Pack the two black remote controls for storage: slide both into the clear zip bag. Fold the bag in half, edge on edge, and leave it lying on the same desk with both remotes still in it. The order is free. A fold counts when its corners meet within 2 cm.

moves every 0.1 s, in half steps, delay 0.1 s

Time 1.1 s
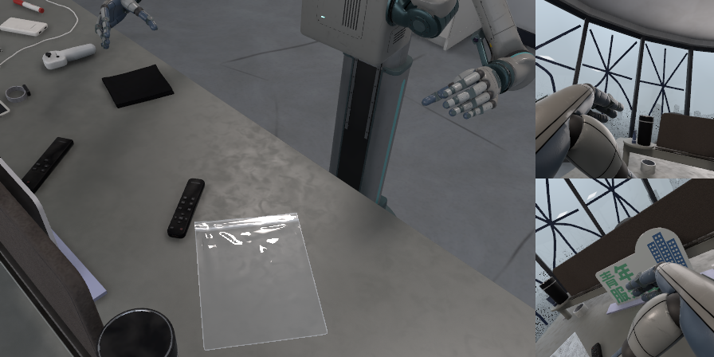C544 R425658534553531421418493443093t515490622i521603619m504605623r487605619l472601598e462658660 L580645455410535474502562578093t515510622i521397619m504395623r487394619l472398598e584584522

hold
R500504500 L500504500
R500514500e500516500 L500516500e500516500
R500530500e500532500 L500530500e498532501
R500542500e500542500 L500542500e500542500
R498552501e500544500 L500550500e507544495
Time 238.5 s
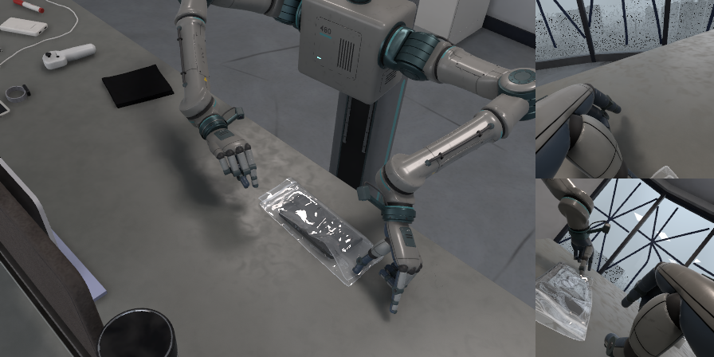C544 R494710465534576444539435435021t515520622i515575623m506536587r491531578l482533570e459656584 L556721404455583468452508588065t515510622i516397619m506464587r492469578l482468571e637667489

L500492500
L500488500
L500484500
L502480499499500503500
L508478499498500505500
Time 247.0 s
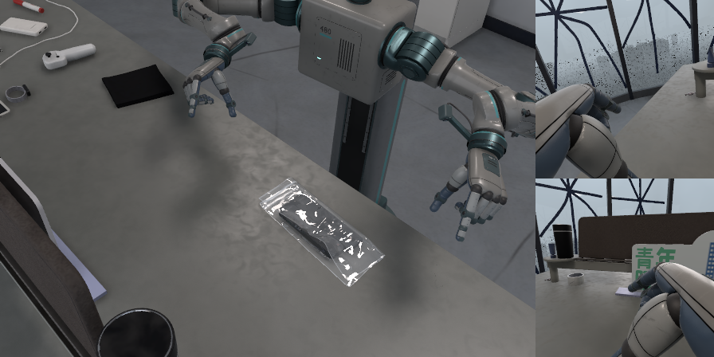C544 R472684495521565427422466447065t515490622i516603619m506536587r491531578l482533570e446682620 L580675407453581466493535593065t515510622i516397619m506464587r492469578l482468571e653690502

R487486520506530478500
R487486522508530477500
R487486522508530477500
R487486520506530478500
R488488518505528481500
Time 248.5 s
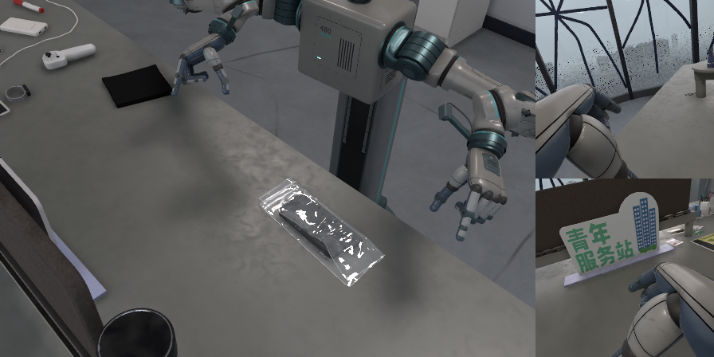C544 R465678504510567427401500487065t515490622i516603619m506536587r491531578l482533570e447673616 L580675407453581466493535593065t515510622i516397619m506464587r492469578l482468571e653690502

hold
hold
hold
hold
hold
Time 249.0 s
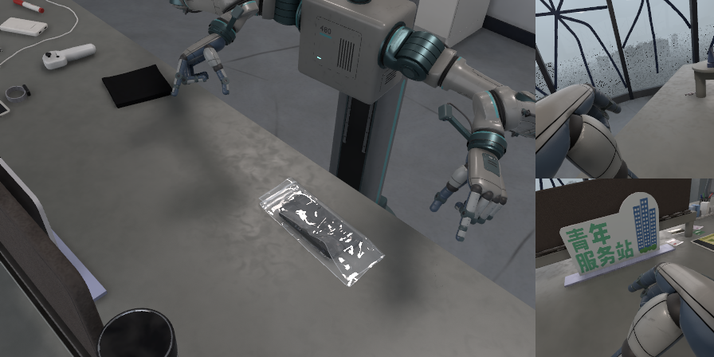C544 R465678504510567427401500487065t515490622i516603619m506536587r491531578l482533570e447673616 L580675407453581466493535593065t515510622i516397619m506464587r492469578l482468571e653690502

hold
hold
hold
hold
hold
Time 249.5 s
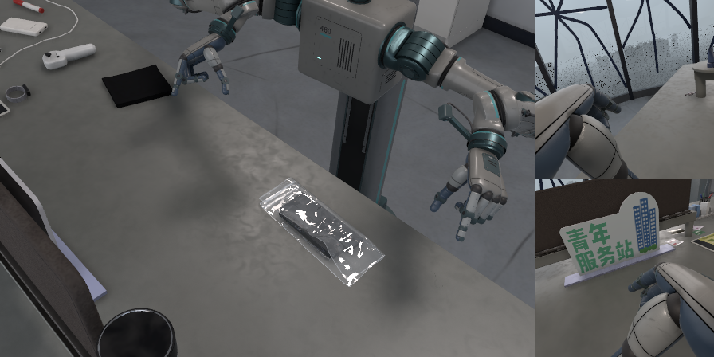C544 R465678504510567427401500487065t515490622i516603619m506536587r491531578l482533570e447673616 L580675407453581466493535593065t515510622i516397619m506464587r492469578l482468571e653690502

done
